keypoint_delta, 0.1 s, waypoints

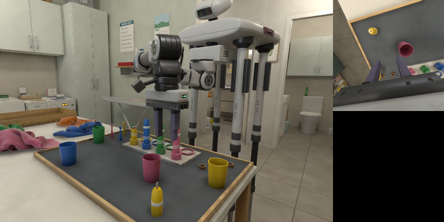R 2 153 508, 1 100 1, -77 1 64, 43. Base. Camera 333, 0 17 98, 100 -2 0

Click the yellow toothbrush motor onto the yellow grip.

R496509470496501500496500500 B500500500
